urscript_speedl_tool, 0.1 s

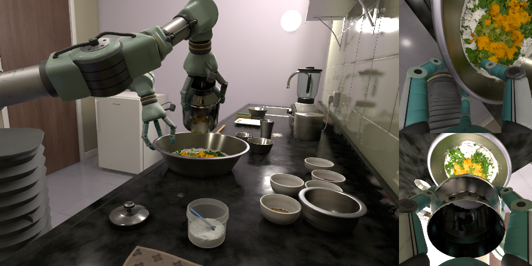R 8 83 800, 6 88 47, -98 -4 20, 110, tips 0 -62 147, 55 31 147, -55 33 147. L -127 273 941, 32 94 -12, 88 -34 -32, 67, tips 0 41 147, 37 -21 147, -36 -20 146. Camera 341, 1 24 97, 100 -4 0

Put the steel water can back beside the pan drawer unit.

speedl(in_tool([0.164, -0.027, -0.078, -0.04, 0.25, -0.62]), a=5) # right
rq_move(84) # right
set_thumb([0.000, 0.000, 0.000]) # right
set_index([0.000, 0.000, 0.000]) # right
set_middle([0.000, 0.000, 0.000]) # right
speedl(in_tool([-0.001, -0.008, -0.003, 0.00, 0.00, 0.00]), a=5) # left
rq_move(135) # left
set_thumb([0.000, 0.000, 0.000]) # left
set_index([0.000, 0.000, 0.000]) # left
set_middle([0.000, 0.000, 0.000]) # left
